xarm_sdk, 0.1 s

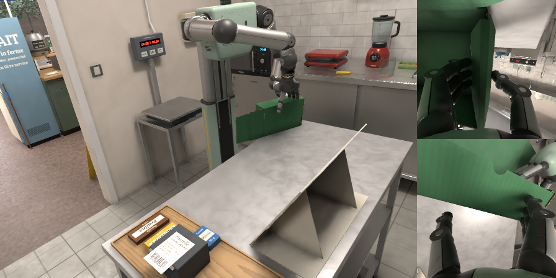R 470 21 1021, -19 17 -97, -24 95 21, 126, tips 0 -76 145, 23 74 146, 0 75 146, -23 75 146. L 443 137 942, 90 -36 -24, 37 93 0, 34, tips 0 17 146, 23 -35 145, 0 -35 146, -23 -34 146. Base. Camera 1394 -991 1516, -78 45 -44, 55 83 -11
right.set_servo_cartesian([469.8, 20.9, 1021.1, 167.6, -7.9, -164.3])
right.set_gripper_position(850)
right.move_thumb(0.0, -75.7, 145.1)
right.move_index(23.0, 74.0, 146.5)
right.move_middle(0.0, 75.5, 146.3)
right.move_ring(-23.0, 74.7, 146.5)
left.set_servo_cartesian([443.4, 136.5, 942.3, 179.3, 76.1, 157.5])
left.set_gripper_position(228)
left.move_thumb(0.0, 16.6, 145.6)
left.move_index(23.0, -35.2, 145.5)
left.move_middle(0.0, -34.9, 146.1)
left.move_ring(-23.0, -34.2, 145.9)
base.move(0.0, 0.0, 0.0)

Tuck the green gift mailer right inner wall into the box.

right.set_servo_cartesian([467.9, 21.9, 1014.6, 169.6, -8.6, -164.2])
right.move_thumb(0.0, -75.3, 145.1)
right.move_index(23.0, 73.4, 146.0)
right.move_middle(0.0, 73.4, 147.1)
right.move_ring(-23.0, 68.8, 149.0)
left.set_servo_cartesian([438.6, 133.5, 943.4, 181.0, 75.7, 163.0])
left.set_gripper_position(131)
left.move_thumb(0.0, 10.2, 143.1)
left.move_index(23.0, -33.9, 145.8)
left.move_middle(0.0, -33.4, 146.1)
left.move_ring(-23.0, -33.4, 145.8)
base.move(-0.2, 0.0, 0.0)
